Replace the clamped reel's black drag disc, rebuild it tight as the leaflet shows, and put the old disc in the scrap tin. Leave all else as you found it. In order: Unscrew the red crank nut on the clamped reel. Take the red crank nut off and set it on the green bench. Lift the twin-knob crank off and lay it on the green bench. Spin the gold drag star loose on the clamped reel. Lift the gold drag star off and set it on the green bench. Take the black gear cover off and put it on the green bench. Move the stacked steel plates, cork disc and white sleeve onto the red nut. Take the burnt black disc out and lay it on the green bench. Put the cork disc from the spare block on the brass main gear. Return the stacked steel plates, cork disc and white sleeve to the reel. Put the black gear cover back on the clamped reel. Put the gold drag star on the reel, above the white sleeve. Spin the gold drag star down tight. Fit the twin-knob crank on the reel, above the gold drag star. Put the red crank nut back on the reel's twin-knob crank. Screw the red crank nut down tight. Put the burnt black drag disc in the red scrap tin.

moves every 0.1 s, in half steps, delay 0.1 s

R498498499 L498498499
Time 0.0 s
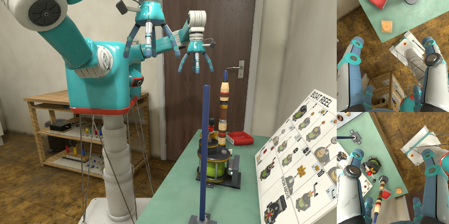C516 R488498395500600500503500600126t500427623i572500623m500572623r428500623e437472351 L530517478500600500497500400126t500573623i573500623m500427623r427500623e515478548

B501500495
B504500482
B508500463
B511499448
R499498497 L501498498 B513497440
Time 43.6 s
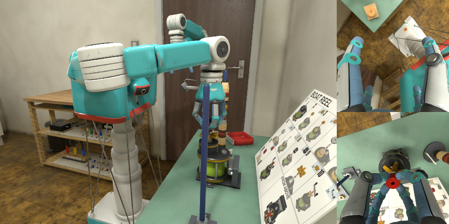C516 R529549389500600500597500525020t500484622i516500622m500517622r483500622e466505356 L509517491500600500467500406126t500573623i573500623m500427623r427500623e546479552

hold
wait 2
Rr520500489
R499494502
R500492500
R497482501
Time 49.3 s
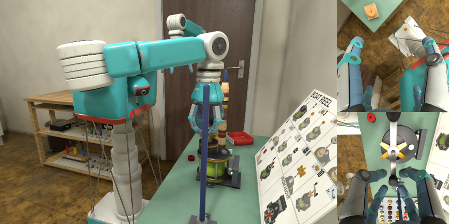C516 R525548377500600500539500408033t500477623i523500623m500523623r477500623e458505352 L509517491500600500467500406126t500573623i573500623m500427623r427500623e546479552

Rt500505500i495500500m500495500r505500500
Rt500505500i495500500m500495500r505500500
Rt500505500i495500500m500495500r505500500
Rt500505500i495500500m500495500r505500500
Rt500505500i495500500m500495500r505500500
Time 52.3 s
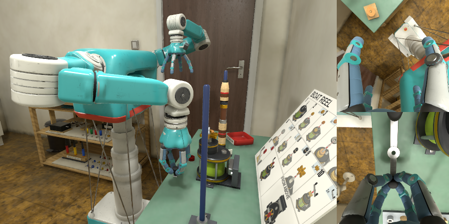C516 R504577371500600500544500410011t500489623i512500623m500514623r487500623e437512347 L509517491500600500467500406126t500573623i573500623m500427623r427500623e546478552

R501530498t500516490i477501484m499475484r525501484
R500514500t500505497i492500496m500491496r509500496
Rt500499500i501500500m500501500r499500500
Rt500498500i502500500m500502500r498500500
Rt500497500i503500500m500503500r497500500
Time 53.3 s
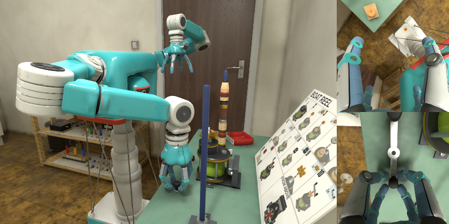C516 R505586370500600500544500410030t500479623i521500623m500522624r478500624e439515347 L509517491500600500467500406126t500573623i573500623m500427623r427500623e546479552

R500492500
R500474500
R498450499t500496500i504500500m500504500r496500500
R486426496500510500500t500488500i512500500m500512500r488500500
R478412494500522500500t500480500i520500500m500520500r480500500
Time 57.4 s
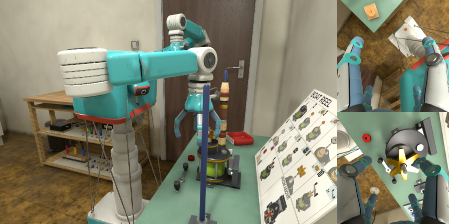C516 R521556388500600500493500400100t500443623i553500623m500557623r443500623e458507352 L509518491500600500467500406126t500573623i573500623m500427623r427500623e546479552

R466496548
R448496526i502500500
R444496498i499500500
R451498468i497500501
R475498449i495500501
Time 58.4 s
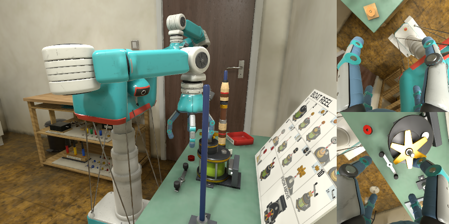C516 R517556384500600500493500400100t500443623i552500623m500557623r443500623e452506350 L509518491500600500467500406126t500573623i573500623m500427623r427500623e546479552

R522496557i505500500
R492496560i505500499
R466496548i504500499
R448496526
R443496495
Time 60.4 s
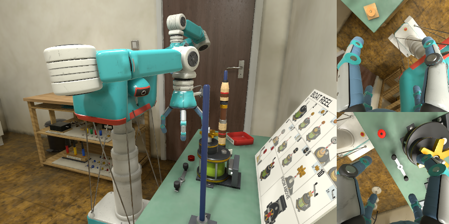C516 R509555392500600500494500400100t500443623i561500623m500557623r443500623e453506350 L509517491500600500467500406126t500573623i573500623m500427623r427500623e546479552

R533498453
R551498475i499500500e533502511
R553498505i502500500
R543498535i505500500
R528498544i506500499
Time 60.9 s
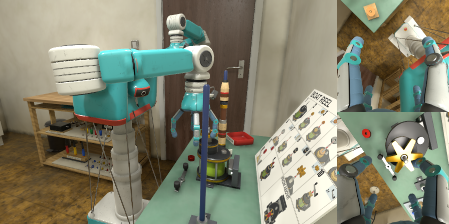C516 R519555386500600500493500400100t500443623i554500624m500557623r443500623e455506351 L509518491500600500467500406126t500573623i573500623m500427623r427500623e546480552

R511496525
Ri501500500
hold
hold
R513496500500506500500t500509500i491500500m500491500r509500500
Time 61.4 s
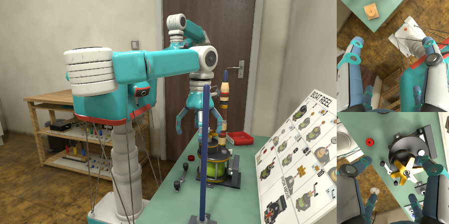C516 R522555390500600500493500400100t500443623i557500623m500557623r443500623e460507353 L509517491500600500467500406126t500573623i573500623m500427623r427500623e546480552

R525496498500512500500t500512500i488500500m500487500r513500500
R531496499500514500500t500511500i489500500m500487500r513500500
R527496499498514499500t500506500i489500500m500489500r511500500
R518498500498510499500t500503500i495500500m500495500r505500500
R509498500t500504500i495500500m500496500r504500500
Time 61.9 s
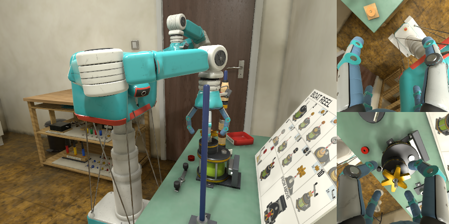C516 R529554390500600500482500402074t500455624i544500623m500542623r458500623e465508356 L509517491500600500467500406126t500573623i573500623m500427623r427500623e546480552

Rt500498500i496500500m500497500r503500500
R500496500t500503499i487500498m500488498r512500498
Rt500503500i499500500m500499500r501500500
Rt500509499i491500499m500491499r509500499
Rt500502500i505500501m500505501r495500501
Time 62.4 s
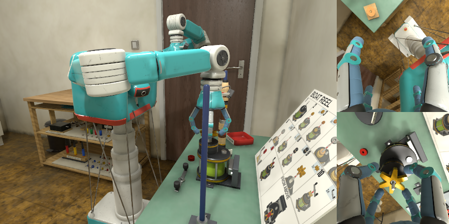C516 R530555389500600500482500402063t500459623i536500623m500536622r465500622e466508356 L509517491500600500467500406126t500573623i573500623m500427623r427500623e546480552

R497498501500488500500
R496498500500476500500t500503500i497500500m500501500r503500500
R498498499500482500500t500505500i495500500m500500501r505500500
R498498499m500499500r505500500
Rt500505500i495500500m500501500r504500500
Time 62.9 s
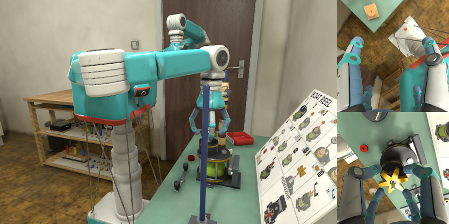C516 R530555389500600500493500400059t500465623i533500623m500537623r467500623e466508356 L509517491500600500467500406126t500573623i573500623m500427623r427500623e546480552

Rt500505500i495500500r504500500
Rt500505500i495500500r504500500
Rt500499500i495500500r504500500
Rt500499500i495500500r504500500
Ri495500500r504500500
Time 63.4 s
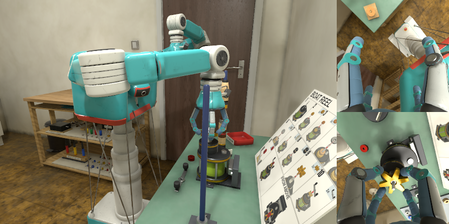C516 R529555389500600500493500400057t500467623i527500623m500538623r472500623e466508356 L509517491500600500467500406126t500573623i573500623m500427623r427500623e546480552

Ri495500500r504500500
Ri495500500r504500500
Ri495500500r504500500
Ri499500500r504500500
Rr505500500
Rt500502500i497500499m500498500r501500500
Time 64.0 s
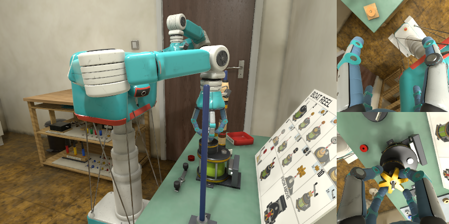C516 R529555389500600500493500400058t500467623i522500624m500538623r478500623e466508356 L509517491500600500467500406126t500573623i573500623m500427623r427500623e546480552

Rt500507498i489500496m500492498r506500497
Rt500511497i483500493m500485497r512500494
Rt500513496i481500491m500483496r516500492
R497496501500494500500m500487497r515500493
R497496501500472500500i483500492r514500494
R499494502500450500500
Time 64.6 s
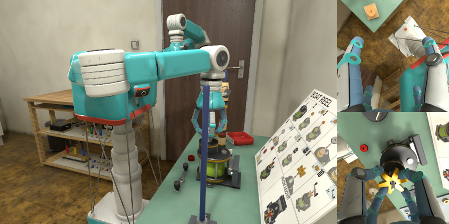C516 R529555389500600500495500400051t500468623i519500623m500533622r480500622e466508356 L509517491500600500467500406126t500573623i573500623m500427623r427500623e546480552

R497494501502448501500
R497492501502458501500
R497494501500476500500
R499494502
hold
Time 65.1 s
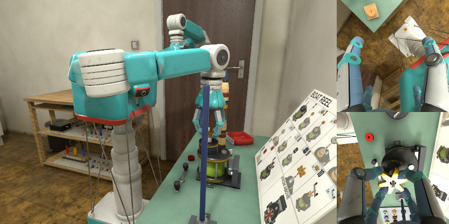C516 R529554389500600500533500406051t500468623i519500623m500533622r480500622e466508356 L509517491500600500467500406126t500573623i573500623m500427623r427500623e546480552

hold
R497494501
R497488501i484499492r513499494
R497472501
R498452499i484499492r513499494
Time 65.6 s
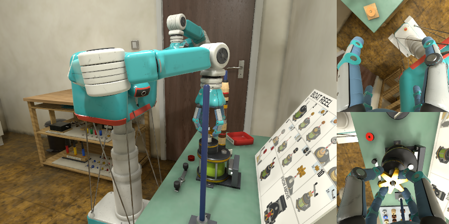C516 R529552389500600500533500406051t500468623i519500623m500533622r480500622e466508356 L509518491500600500467500406126t500573623i573500623m500427623r427500623e546480552

R493440492i484499492r513499494
R483440483i484499492r513499494
R461470460i484498493r513498495
R440506439i484498493r513498495
R432536433i484498492r513498494
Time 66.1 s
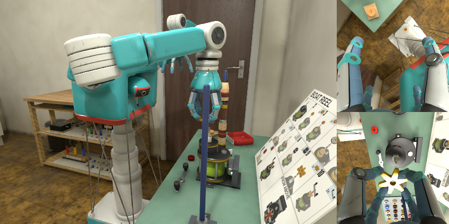C516 R523542383500600500533500406051t500468623i519500623m500533622r480500622e461502354 L509518491500600500467500406126t500573623i573500623m500427623r427500623e546480552

R434548434500502500500i484498493r513498494
R437554436i484498493r513498494
R440556439i484498493r513498494
R446566446502500501500i484498492r513498494
R453578454i484498492r513498494
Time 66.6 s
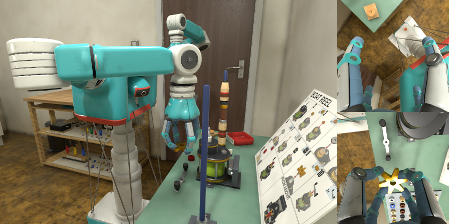C516 R506557365500600500532500405051t500468623i519500623m500533622r480500622e438504347 L509517491500600500467500406126t500573623i573500623m500427623r427500623e546480552

R463588465i484498492r513498494
R473592477i484497492r513497494e481518498
R484588488i484497493r513497494
R492578494i484497493r513497494
R495558497i484497493r513497494
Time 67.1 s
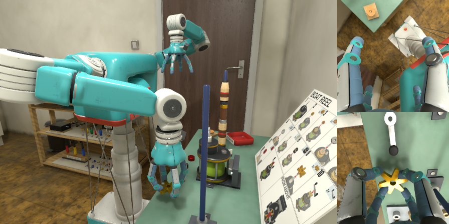C516 R499581358500600500532500405051t500468623i519500623m500533622r480500622e430509346 L509518491500600500467500406126t500573623i573500623m500427623r427500623e546480552

R497538501t500509497i488498495m500491498r510498496
R499518502t500503499i496499498m500497499r503499499
R500504500t500499500i501500500m500501500r499500500
Rt500498500i502500500m500502500r498500500
R497498501t500497500i503500500m500503500r497500500
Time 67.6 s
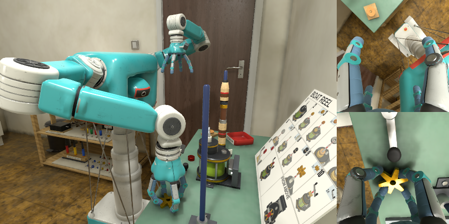C516 R498589357500600500532500405054t500467623i521500624m500534622r479500623e431513346 L509517491500600500467500406126t500573623i573500623m500427623r427500623e546480552

Rt500496500i504500500m500504500r496500500
Rt500492500i518500499m500507500r483500500
Rt500496500i521500499m500505501r485500500
Rt500499500i521500498m500501501
R500494500t500502500i507500500m500498501r495500500
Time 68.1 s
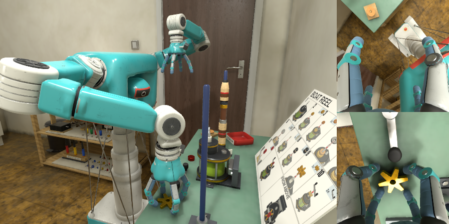C516 R498589357500600500532500405067t500460623i537500623m500540623r465500623e431513346 L509517491500600500467500406126t500573623i573500623m500427623r427500623e546480552

R500472500i499500500
R500446500t500498500i498500501m500501500r497500500
R505422504
R510406511t500498500
R518398519
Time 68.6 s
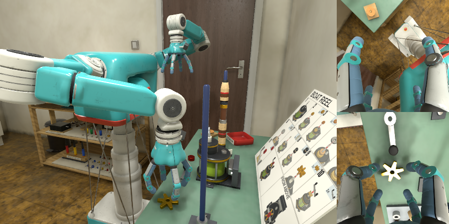C516 R499576358500600500532500405067t500460623i541500623m500540623r460500623e430509346 L509517491500600500467500406126t500573623i573500623m500427623r427500623e546480552

R528400531
R540410543
R551422552
R558434560
R563440564498500499500e583492521
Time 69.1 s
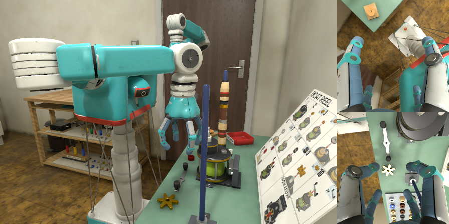C516 R510552369500600500532501405067t500459623i541500623m500540623r460500623e439504347 L509517491500600500467500406126t500573623i573500623m500427623r427500623e546480552

R564446567
R562452566
R558480565
R551514557
R529542533
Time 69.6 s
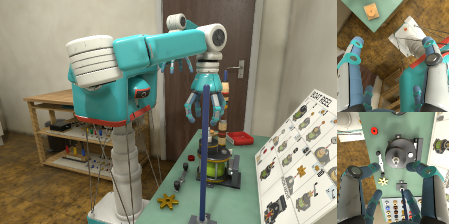C516 R527543387500600500532500405067t500459623i541500623m500540623r460500623e462503355 L509517491500600500467500406126t500573623i573500623m500427623r427500623e545480551

R507556510
R497560501
R497556501
R497550501
R498540499t500504500i496500500m500496500r504500500
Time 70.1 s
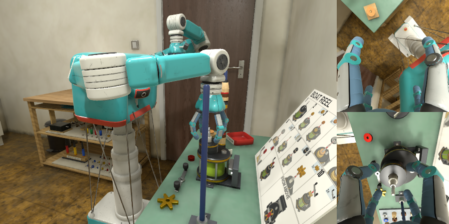C516 R530558390500600500532500405067t500459623i541500623m500540623r460500623e466510356 L509517491500600500467500406126t500573623i573500623m500427623r427500623e545480551

R497522501t500505500i495500500m500495500r505500500
R497506501t500505500i495500500m500495500
Rt500505500i495500500m500495500r505500500
Rt500505500i495500500m500499500r505500500
Rt500505500i495500500r501500500
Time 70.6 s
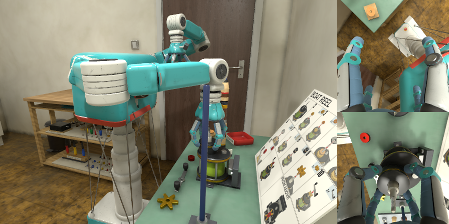C516 R530563389500600500532500405057t500466623i535500623m500536624r465500623e466513356 L509517491500600500467500406126t500573623i573500623m500427623r427500623e546480551

Rt500505500i498500500r499500500
Rt500506498i490500497m500488497r510500498
Rt500513495i480500493m500478493r521500493
Rt500519492i472500488m500470488r529500488
Ri473500489m500472489r527500489
hold
R498494499m500472490
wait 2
R498492499
R498486499
R498466499
R498446499
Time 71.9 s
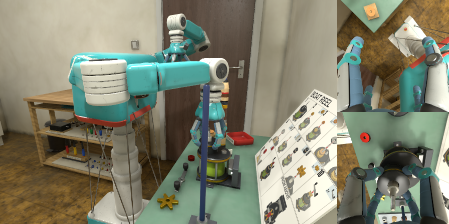C516 R530562389500600500532500405052t500469623i532500623m500535623r467500622e466513356 L509517491500600500467500406126t500573623i573500623m500427623r427500623e546480551

R500440500
R500438500
R499436502
R498436499
R497444479
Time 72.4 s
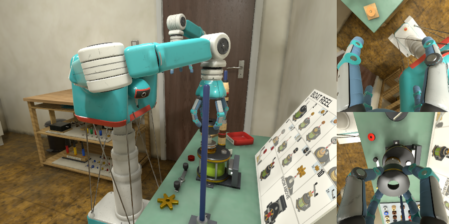C516 R530545389500600500532500405052t500469623i532500623m500535623r467500622e467506357 L509517491500600500467500406126t500573623i573500623m500427623r427500623e546480551

R495456454
R493478424
R491502405
R488534406
R491562421
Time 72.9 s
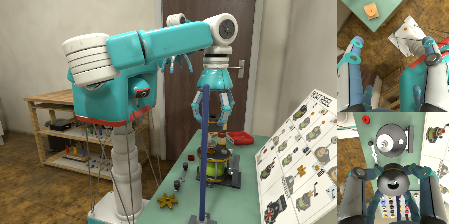C516 R528540371500600500532500405052t500469623i532500623m500535623r467500622e461502354 L509517491500600500467500406126t500573623i573500623m500427623r427500623e546480551

R494584442i474501490m499472490r526501490
R495596463i474501490m499472490r526501490
R495602478i474501490m499472490r526501490
R495602487i474501490m499472490r527501490
R496594494500500500500i474501490m499472490r527501490
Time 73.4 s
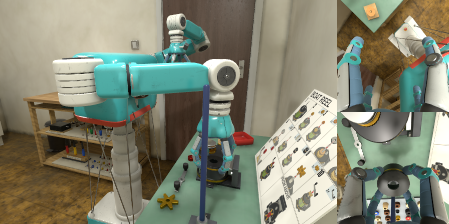C516 R527566358500600500532500405052t500469623i532500623m500535623r467500622e455512351 L509517491500600500467500406126t500573623i573500623m500427623r427500623e546480551

R496584498i474501490m499472490r527501490
R498564499i474502490m499472490r526502490
R498542499t500513495i480501493m499479493r520501493
R497520501t500505499i493500499m500492499r507500499
R499506502t500499500i501500500m500501500r499500500
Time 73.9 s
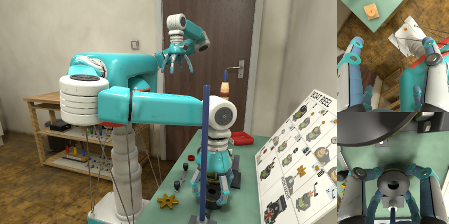C516 R526585357500600500532500405052t500469623i532500623m500535623r467500622e455521351 L509517491500600500467500406126t500573623i573500623m500427623r427500623e545480551

Rt500498500i502500500m500502500r498500500
Rt500497500i503500500m500503500r497500500
Rt500496500i504500500m500504500r497500500
Rt500493500i506500500m500506500r494500500
Rm500503500r496500500
Rm500501500
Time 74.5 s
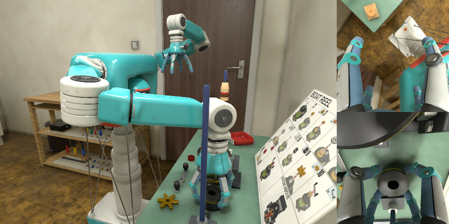C516 R527585358500600500532500405063t500463623i537500623m500540623r462500623e455522351 L509517491500600500467500406126t500573623i573500623m500427623r427500623e546480551

R497492501
R497472501
R500448500t500504500i496500500m500496500r504500500
R501424503t500505500i495500500m500495500r505500500
R500406504m500495500
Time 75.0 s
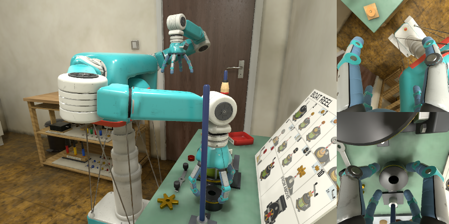C516 R527579358500600500532500405067t500460623i540500623m500541623r460500623e455519351 L509517491500600500467500406126t500573623i573500623m500427623r427500623e546480551

R501394512i496500500m500495500r504500500
R500396520t500509498i487500497m500487497r512500497
R503398532t500503499i496500499m500496499r504500499
R504406544t500499500i502500500m500502500r498500500e517458510
R505420564
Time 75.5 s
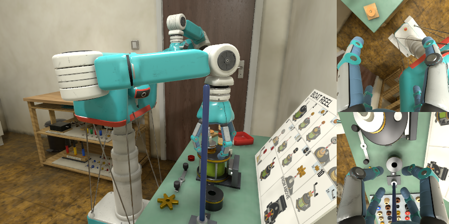C516 R527553362500600500532500405047t500469622i529500622m500530622r470500621e456508351 L509517491500600500467500406126t500573623i573500623m500427623r427500623e546480551

R506438582t500497501m500504501r496500501
R507466594i502500501r498500501
R507492594
R503526570
R500554538
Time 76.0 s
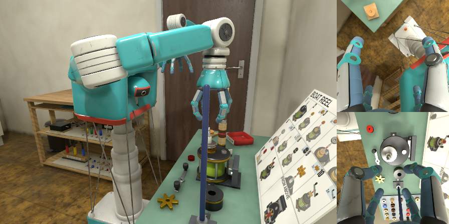C516 R529540384500600500532500405056t500465623i535500623m500535623r465500623e465503356 L509518491500600500467500406126t500573623i573500623m500427623r427500623e546480552

R500564515
R498558504
R497548501
R497540501
R498522499
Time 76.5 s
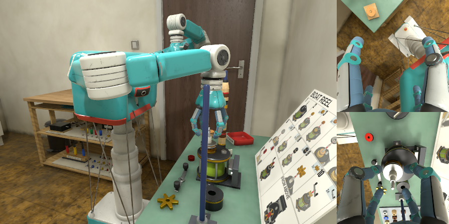C516 R530555389499600500532500405056t500465623i535500623m500535623r464500623e466510356 L509517491500600500467500406126t500573623i573500623m500427623r427500623e546480552

hold
R497498501
hold
hold
hold
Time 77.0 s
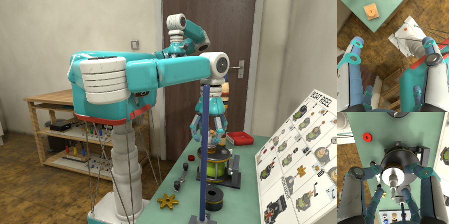C516 R530559389499600500532500405056t500465623i535500623m500535623r464500623e466512356 L509517491500600500467500406126t500573623i573500623m500427623r427500623e546480552

R500476500
R500456500
R500438500
R498438499
R498474499
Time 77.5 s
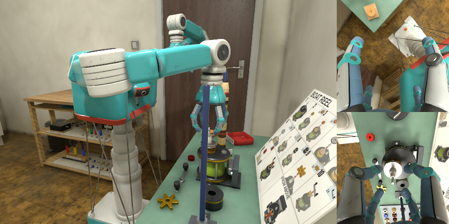C516 R530549389500600500532500405056t500465623i535500623m500535623r464500623e467508356 L509517491500600500467500406126t500573623i573500623m500427623r427500623e546480552

R498522499
R498546499
R499548502
R498542504
R497532501
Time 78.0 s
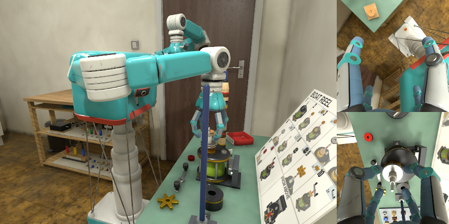C516 R530557389499600500532500405056t500465623i535500623m500535623r464500623e466510356 L509518491500600500467500406126t500573623i573500623m500427623r427500623e546480552

R497518501
hold
hold
hold
R498506499
R498514499
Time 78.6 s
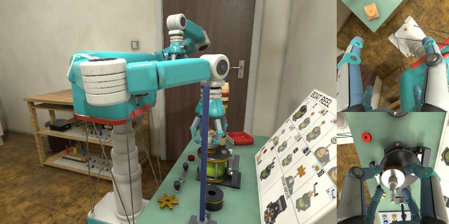C516 R530560389499600500532500405056t500465623i535500623m500535623r464500623e466513356 L509517491500600500467500406126t500573623i573500623m500427623r427500623e546480552

R498516499
R497514501
hold
R499500502
Rt500504500i495500500m500496500r504500500
